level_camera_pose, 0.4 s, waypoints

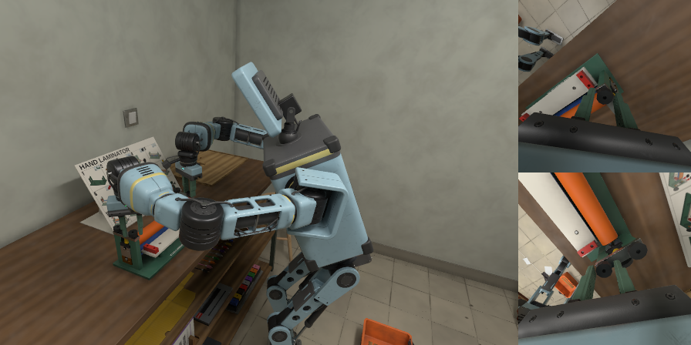R -247 559 1036, -1 100 0, -74 -1 68, 34. L -362 559 760, 0 100 0, -94 0 -33, 34. Base. Camera 719, 2 41 91, 100 -5 0
R438640509499600500426499568034 L409640440500600500406500467034 B500500500

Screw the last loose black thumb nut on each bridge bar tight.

R438640509499600500400499491034 L410640440500600500462500408034
